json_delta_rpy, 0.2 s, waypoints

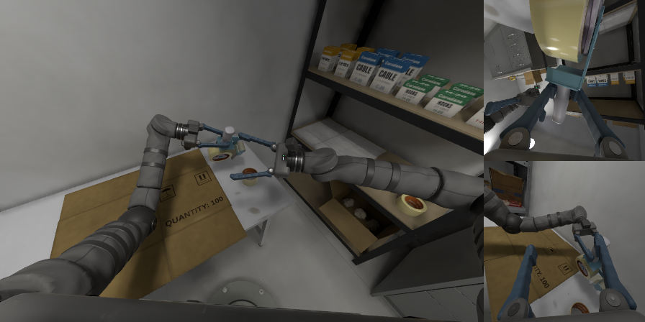R 468 34 313, 20 97 -11, 88 -13 45, 124. L 613 92 256, 9 -96 -28, 94 -1 35, 21. Camera 100 4 677, 69 4 -72, 5 -100 0

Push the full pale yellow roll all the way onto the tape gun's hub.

{"right": {"position": {"x": -0.2, "y": 0.0, "z": 0.1}}, "left": {"position": {"x": 0.6, "y": 2.8, "z": -25.5}, "rotation": {"roll": 5.2, "pitch": -17.1, "yaw": -4.8}, "grip": 0.00}}
